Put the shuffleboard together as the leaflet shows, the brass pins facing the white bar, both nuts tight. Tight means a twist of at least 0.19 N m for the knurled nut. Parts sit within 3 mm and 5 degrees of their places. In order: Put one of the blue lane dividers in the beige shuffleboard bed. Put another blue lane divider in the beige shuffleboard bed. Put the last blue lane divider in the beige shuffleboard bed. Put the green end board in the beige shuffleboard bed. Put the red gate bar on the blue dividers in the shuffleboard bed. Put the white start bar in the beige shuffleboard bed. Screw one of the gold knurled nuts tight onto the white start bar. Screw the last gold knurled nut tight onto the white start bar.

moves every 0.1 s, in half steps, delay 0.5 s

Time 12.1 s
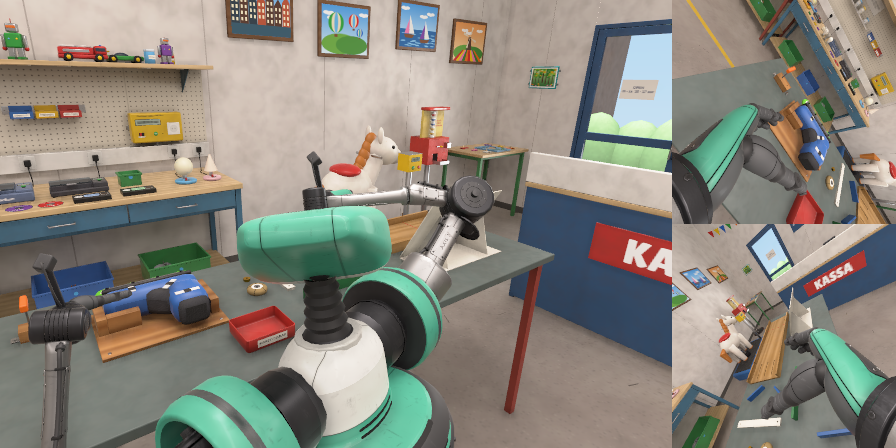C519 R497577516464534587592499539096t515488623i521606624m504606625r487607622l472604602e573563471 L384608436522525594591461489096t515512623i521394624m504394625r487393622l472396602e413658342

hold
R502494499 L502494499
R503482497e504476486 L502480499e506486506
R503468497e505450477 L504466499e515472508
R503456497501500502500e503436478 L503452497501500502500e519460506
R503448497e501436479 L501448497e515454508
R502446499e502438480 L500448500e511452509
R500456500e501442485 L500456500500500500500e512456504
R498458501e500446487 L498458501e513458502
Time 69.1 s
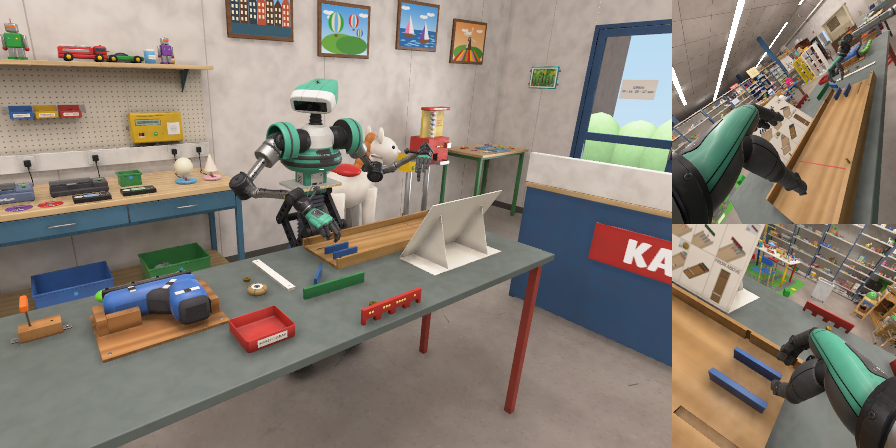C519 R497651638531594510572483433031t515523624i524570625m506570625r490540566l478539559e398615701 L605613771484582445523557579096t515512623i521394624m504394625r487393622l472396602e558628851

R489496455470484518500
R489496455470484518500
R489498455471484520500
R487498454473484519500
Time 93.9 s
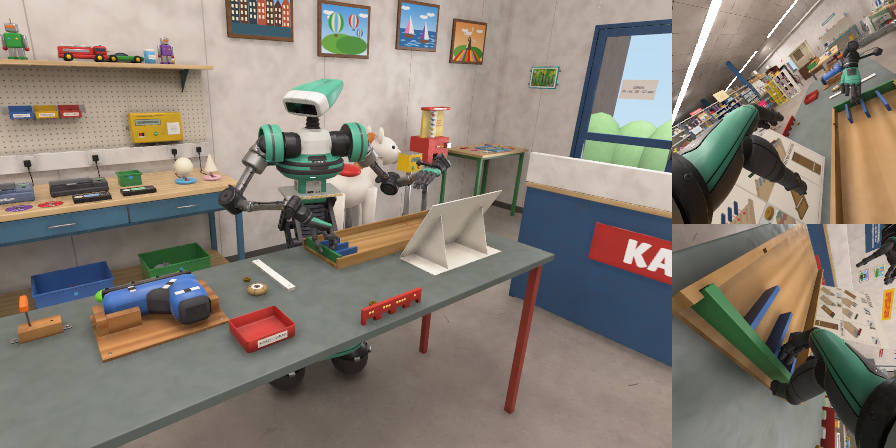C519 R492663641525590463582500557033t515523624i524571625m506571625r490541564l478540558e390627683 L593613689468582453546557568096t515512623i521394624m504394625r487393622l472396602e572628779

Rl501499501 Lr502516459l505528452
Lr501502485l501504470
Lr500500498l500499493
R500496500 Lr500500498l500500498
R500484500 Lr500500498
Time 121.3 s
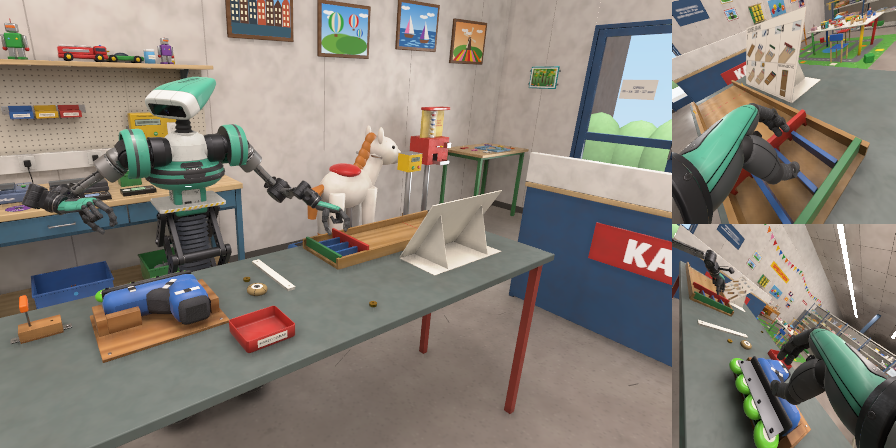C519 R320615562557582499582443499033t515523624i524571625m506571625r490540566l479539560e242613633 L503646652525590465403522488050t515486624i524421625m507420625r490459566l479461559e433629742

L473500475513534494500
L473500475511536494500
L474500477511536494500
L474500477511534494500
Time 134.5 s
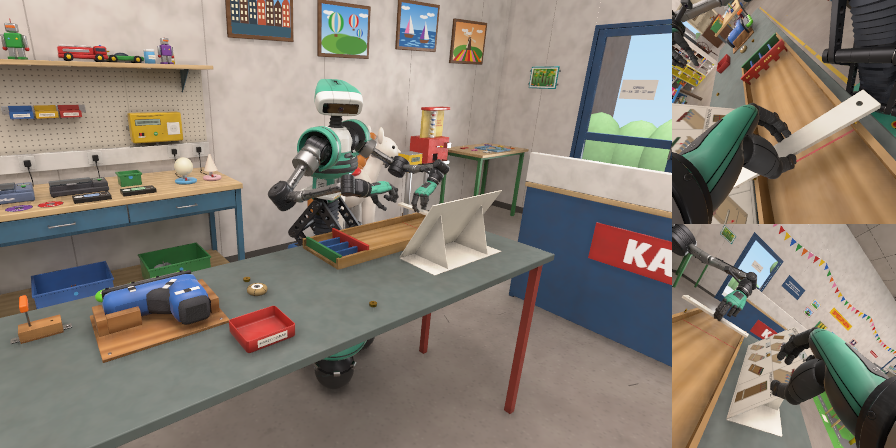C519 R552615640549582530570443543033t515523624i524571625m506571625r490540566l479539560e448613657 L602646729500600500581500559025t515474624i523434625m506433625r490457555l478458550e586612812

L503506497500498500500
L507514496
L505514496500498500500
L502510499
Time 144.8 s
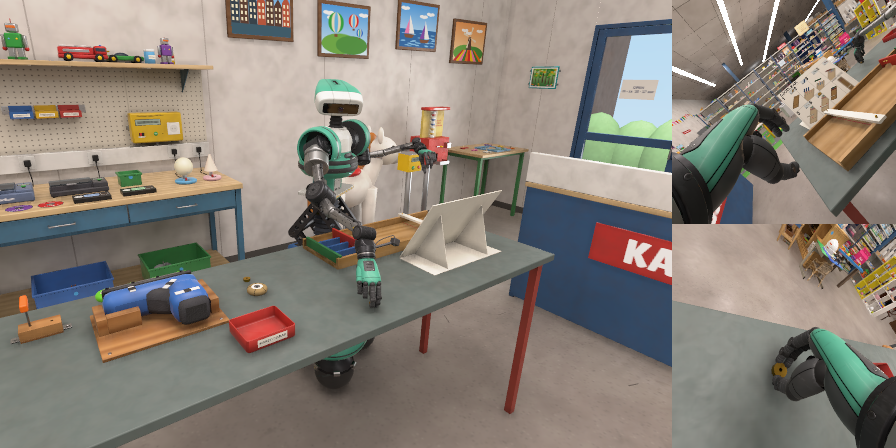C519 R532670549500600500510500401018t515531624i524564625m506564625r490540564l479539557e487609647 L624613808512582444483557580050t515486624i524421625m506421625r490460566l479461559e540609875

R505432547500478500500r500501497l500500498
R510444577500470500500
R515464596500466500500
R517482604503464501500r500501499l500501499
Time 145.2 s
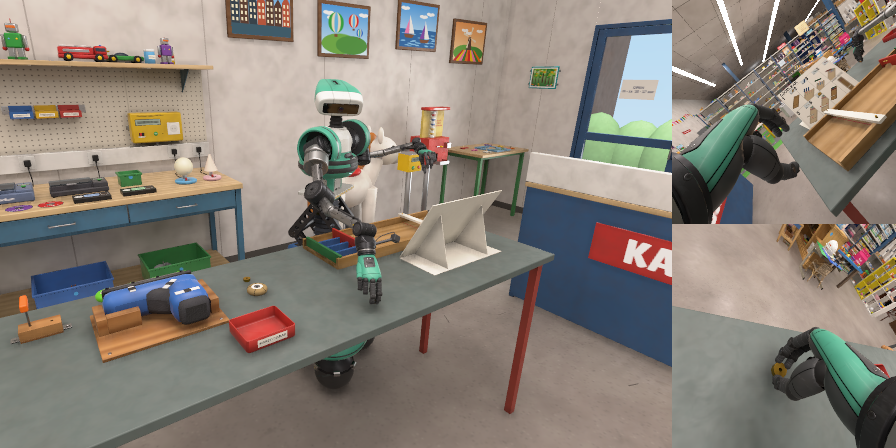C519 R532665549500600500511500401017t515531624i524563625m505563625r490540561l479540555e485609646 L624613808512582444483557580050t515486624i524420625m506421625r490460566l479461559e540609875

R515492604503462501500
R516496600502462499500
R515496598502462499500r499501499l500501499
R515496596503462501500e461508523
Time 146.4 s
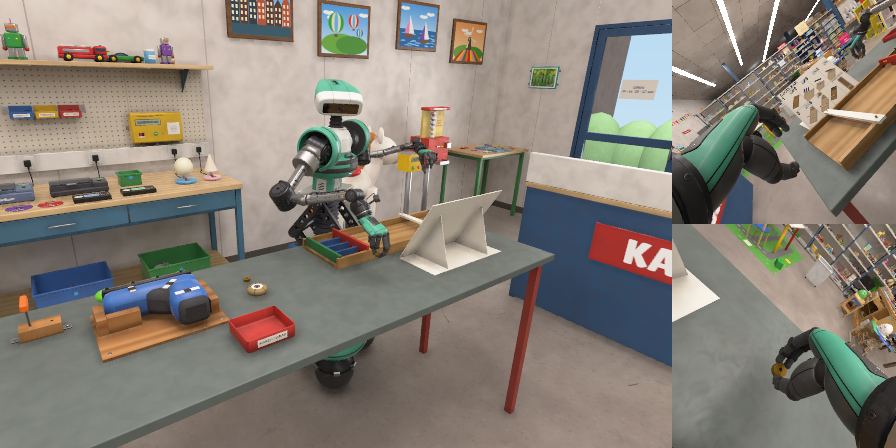C519 R540648599500600499570499429017t515531624i524563625m506563625r490542556l478542551e448614657 L624613809512582444483557580050t515486624i524421625m506421625r490460566l479461559e540609875

R517496583502462499500e492492501
R520496582500462500500e496490495
R526496580500464500500e506488485
R534496577502464499500
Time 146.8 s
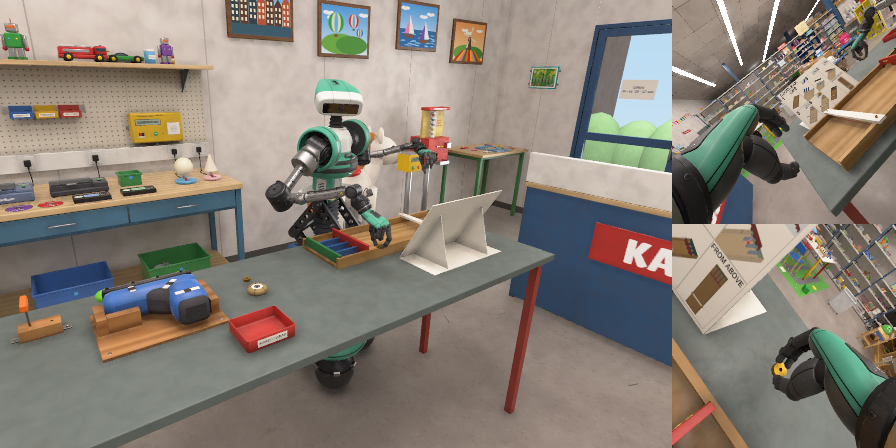C519 R543648618500600499587499451017t515531624i524563625m506563625r490542556l478542551e444615661 L624613808512582444483557580050t515486624i524421625m506421625r490460566l479461559e540609875

R545494572502462499500
R553492567502462499500
R560494562502462499500
R567494556501464497500e574486461
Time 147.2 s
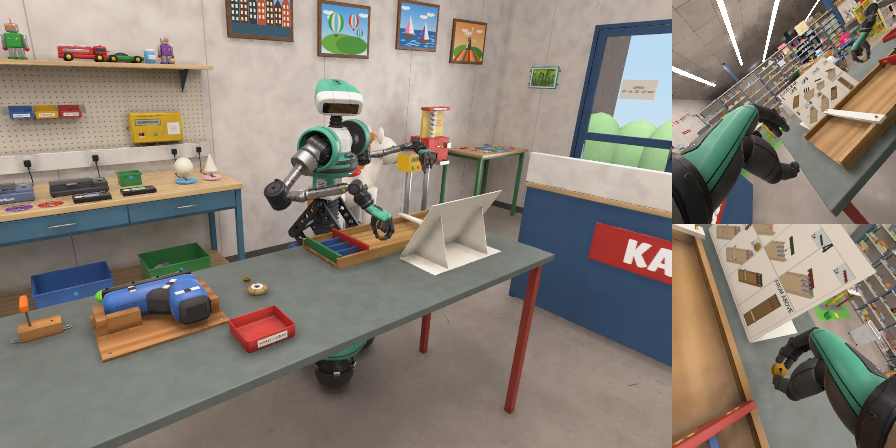C519 R547647638500600499598500481017t515531624i524563625m506563625r490542556l478542551e443613661 L624613808512582444483557580050t515486624i524421625m506421625r490460566l479461559e540609875

R569494551501464497500e581512478
R571492550501464497500e590534494
R576492551499464498500e599544507
R578492552499462498500
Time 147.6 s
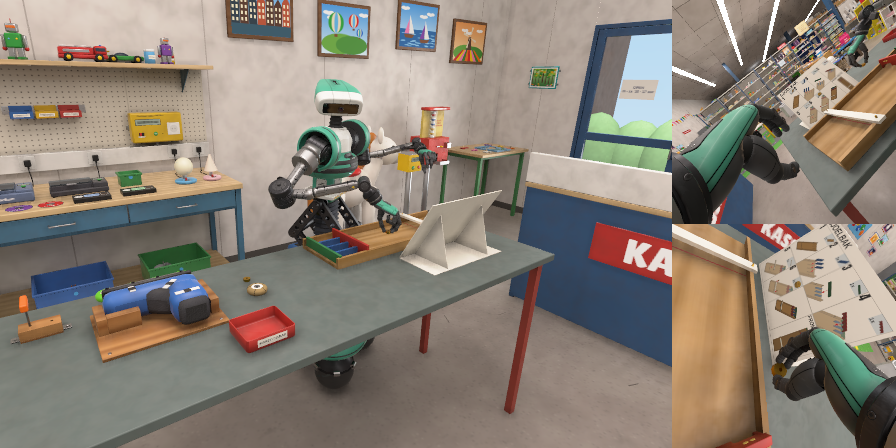C519 R556646654499600500600501509017t515531624i524563625m506563625r490542556l478542551e449609654 L624613809512582444483557580050t515486624i524421625m506421625r490460566l479461559e540609875

R579492554501462497500
R577494557502462499500
R579492556499464498500
R582492557499464498500
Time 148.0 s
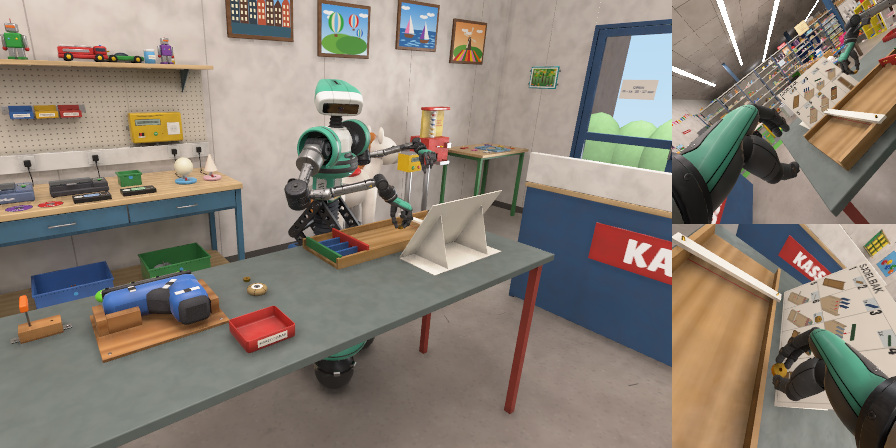C519 R568645664499600500594501533017t515531624i524563625m506563625r490542556l478542551e467610648 L624613808512582444483557580050t515486624i524421625m506421625r490460566l479461559e540609875

R583492561499464498500
R585492561499464498500
R585494561499466498500
R580498558499470498500
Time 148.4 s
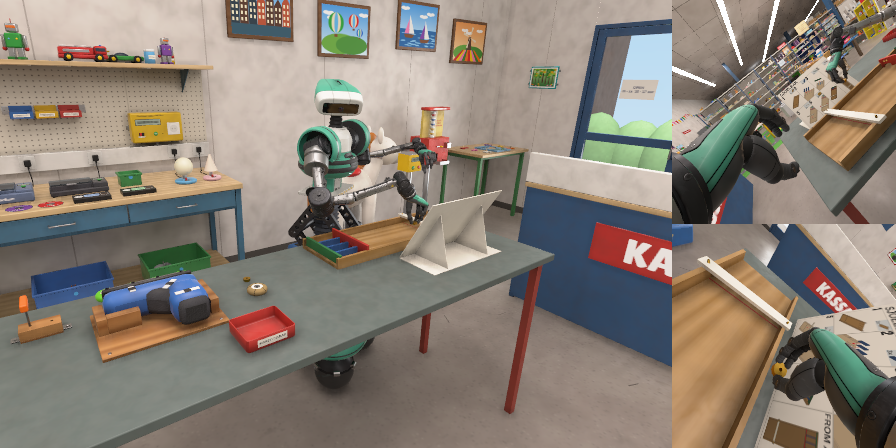C519 R585644676500600500581500558017t515531624i524563625m506563625r490542556l478542551e490617653 L624613808512582444483557580050t515486624i524421625m506421625r490460566l479461559e540609875

R566508548499476498500
R549516534499482498500
R525524517499490498500
R508524506
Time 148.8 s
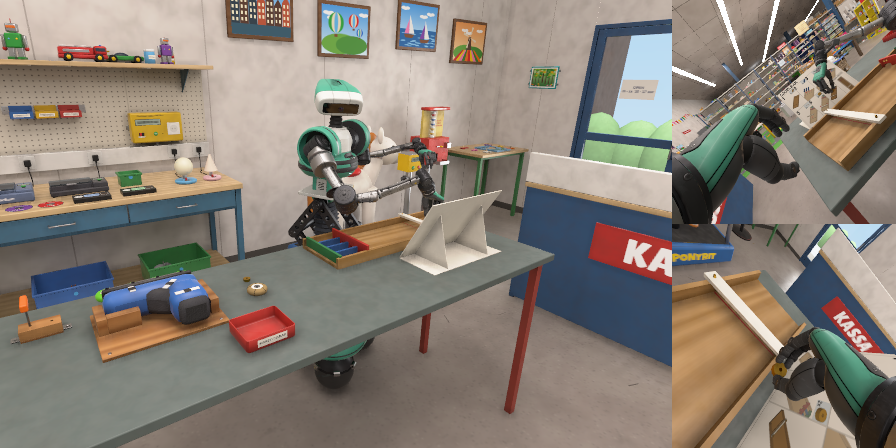C519 R603643689499600500562500579017t515531624i524563625m506563625r490542556l478542551e514616661 L624613808512582444483557580050t515486624i524421625m506421625r490460566l479461559e540609875

R502516499
R499504498
hold
hold
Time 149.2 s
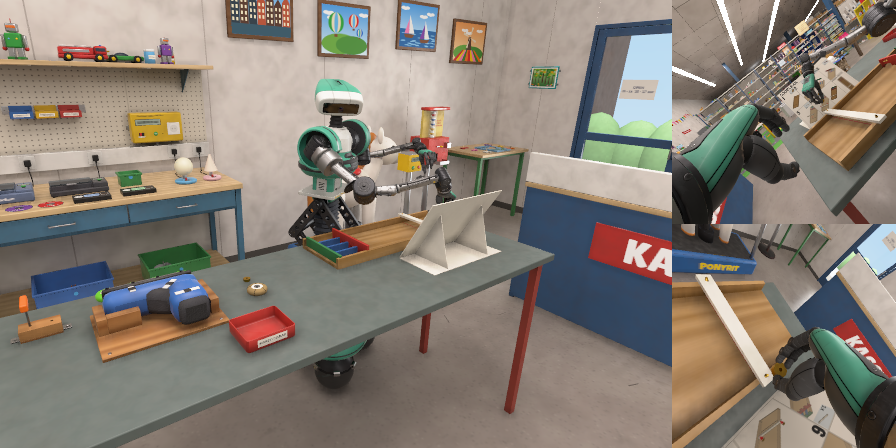C519 R620644701499600500542500591017t515531624i524563625m506563625r490542556l478542551e532609673 L624613809512582444483557580050t515486624i524421625m506421625r490460566l479461559e540609875

R497510499502500499500
R496522495
R496528493502500499500
R496526493501500497500
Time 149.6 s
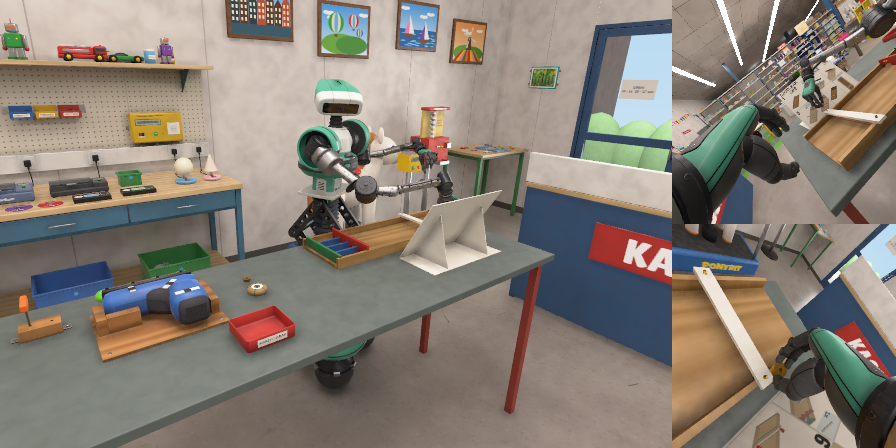C519 R621648701500600500541500591017t515531624i524563625m506563625r490542556l478542551e533610674 L624613808512582444483557580050t515486624i524421625m506421625r490460566l479461559e540609875

R499518496
R499512498
R498506501500508500500
R498504501500516500500
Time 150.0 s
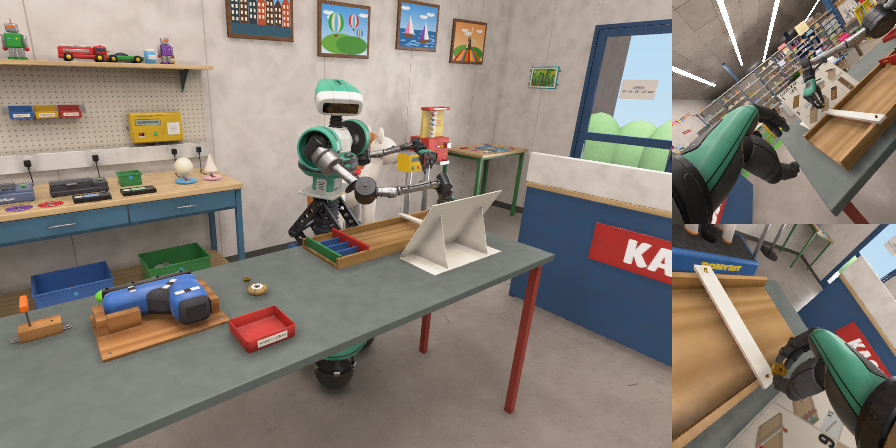C519 R621650701500600501541499591017t515531624i524563625m506563625r490542556l478542551e532611674 L624613809512582444483557580050t515486624i524421625m506421625r490460566l479461559e540609875

R500502500500526500500
R499502498502534499500
R497502499502536499500
R497502499500536500500t501514496i498491498r500501500
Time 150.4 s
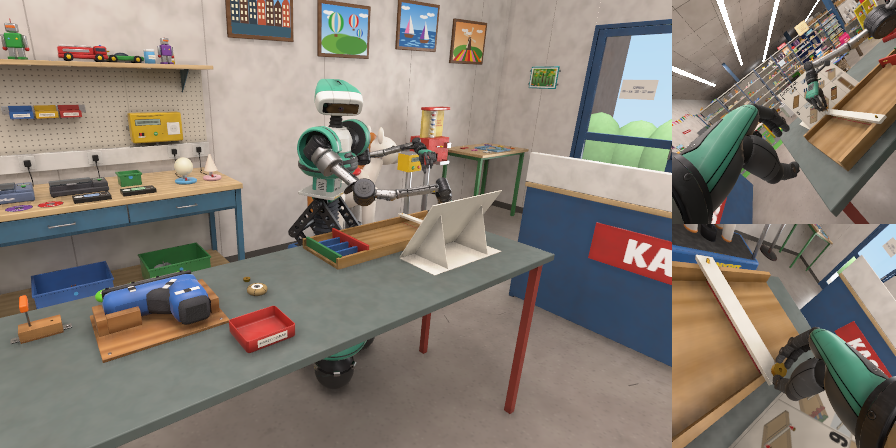C519 R620654700501600501541498591017t515531624i524563625m506563625r490542556l478542551e531612674 L624613808512582444483557580050t515486624i524421625m506421625r490460566l479461559e540609875

R500502500500536500500
R499502498499536498500
R499502498499536498500
R499502498500534500500
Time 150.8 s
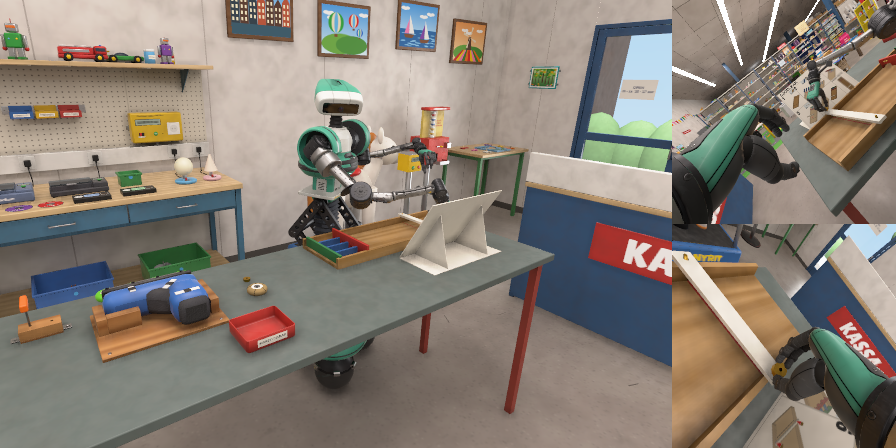C519 R620655700501600501554499584017t515531624i524563625m506563625r490542556l478542551e526616673 L624613809512582444483557580050t515486624i524421625m506421625r490460566l479461559e540609875

R499502498500522500500
hold
hold
R502502499501500502500t501511497i499492498m500494498
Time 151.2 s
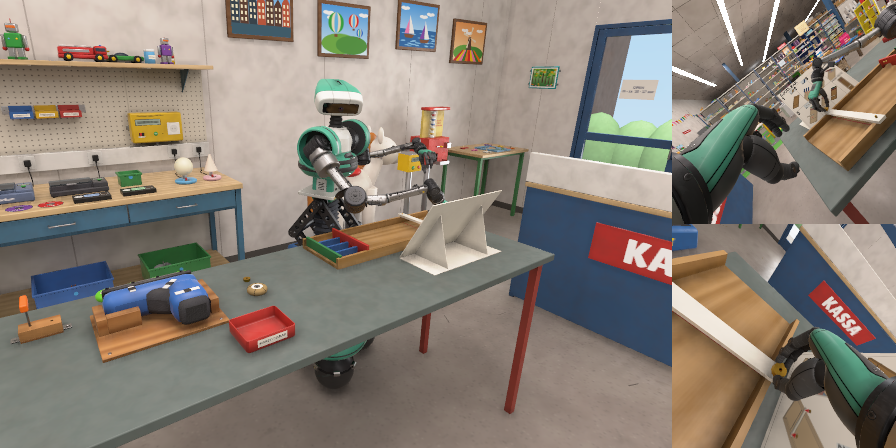C519 R620656700503600500577498564017t515531624i524564625m506563625r490543556l478542551e521620671 L624613809512582444483557580050t515486624i524421625m506421625r490460566l479461559e540609875

R504502501499500503500t500504499i500497499m500498499
R510500505497500503500t500499500i500501500m500501500
R514500512497500505500t500499500i500502500m500502500
R515500527499498504500t500500499i499503500m500503500
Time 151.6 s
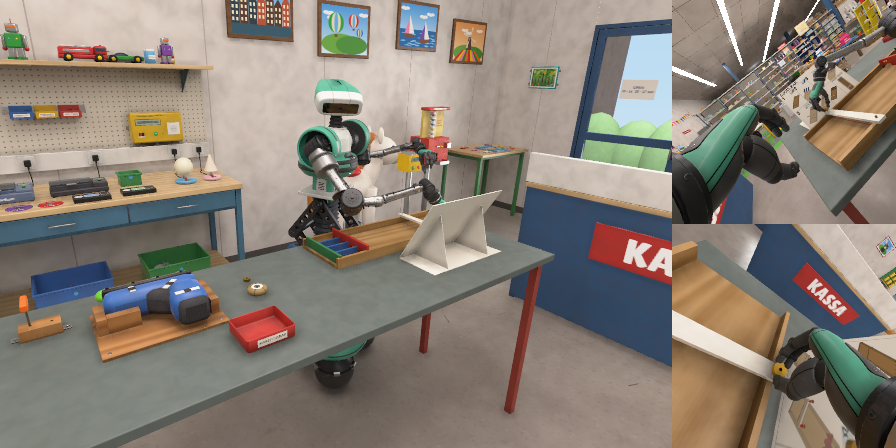C519 R620656700503600500587497550017t515531624i524564626m506563625r490543556l478542551e518622671 L624613809512582444483557580050t515486624i524421625m506421625r490460566l479461559e540609875

R516500541499498504500t500502499i500504500m500503500
R520502542t502503499i500507500m500506500r500499501l500499501
R526500536t503500499i500511500m500511500r500498504
R533500519t500500499i500510500m500511501r500499503l500499504
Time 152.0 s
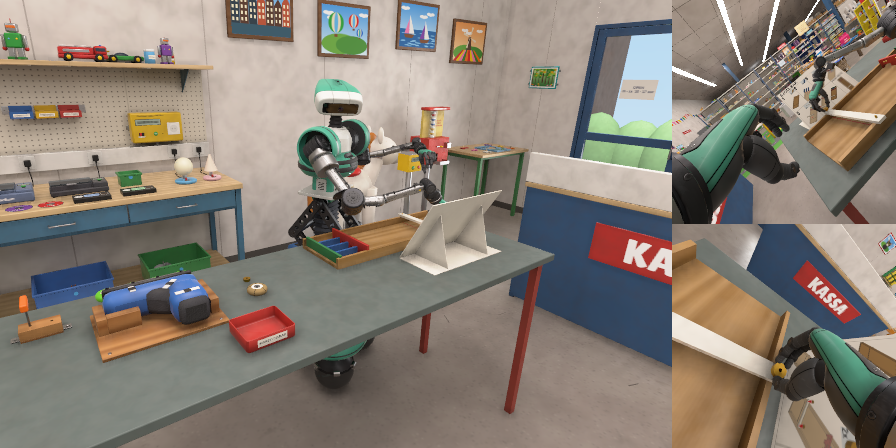C519 R620656700502600499587499550018t515530624i524563625m506563625r490543556l478542551e520621671 L623613809512582444483557580050t515486624i524421625m506421625r490460566l479461559e540609875

R534500501t498497499r500499507l501499503
R525500486l501499506
R515498474t497497500
R502498468t495496500r500500502l500499504
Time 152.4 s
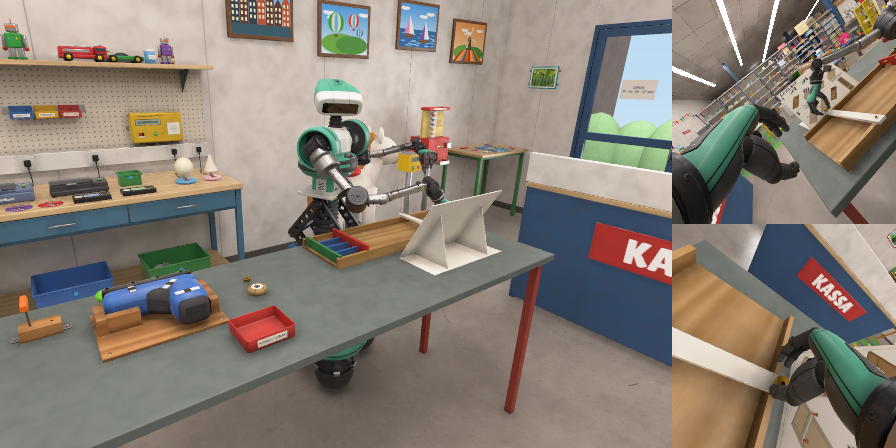C519 R623656706498600498587503549035t516517625i524568625m506567625r490543556l478541551e524620675 L623613808512582444483557580050t515486624i524421625m506421625r490460566l479461559e540609875

R491498465t494494501r500500502l500500502
R478500471t493491501
R468502481t493485502
R463502497t498483502m501500500
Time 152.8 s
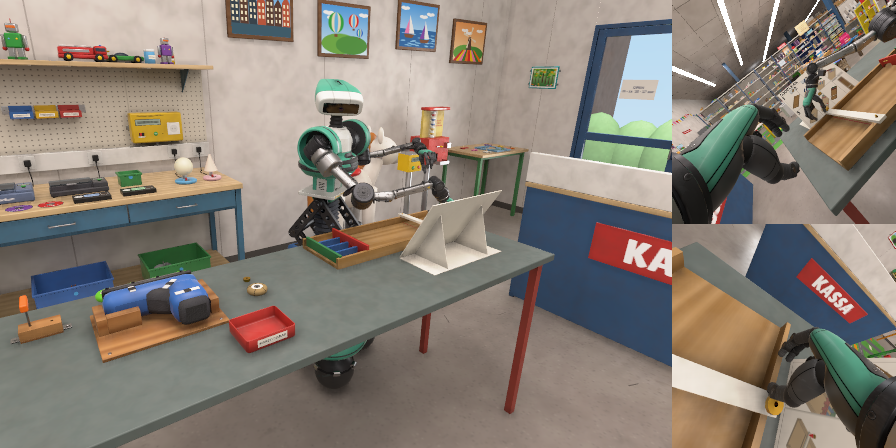C519 R630656708498600498587503550044t519518624i524578625m506577626r490541563l478540555e530617679 L624613809512582444483557580050t515486624i524421625m506421625r490460566l479461559e539609875

R466502513t502486501
R482500527t504495500
R495500531t504504500
R507500529t503507500
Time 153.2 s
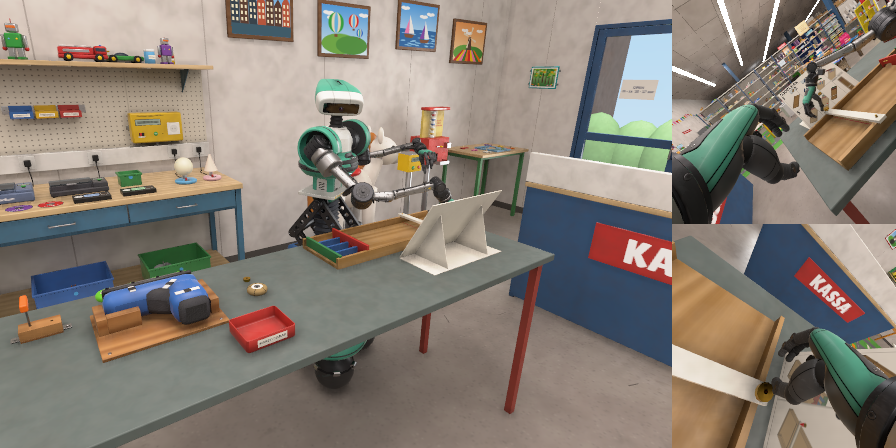C519 R630656702499600498587502550037t513526623i524578625m506577626r490541566l478539559e528617677 L624613809512582444483557580050t515486624i524421625m506421625r490460566l479461559e539609875

R518502523
R527500512t501506500
R531498498
R526500483t498504499
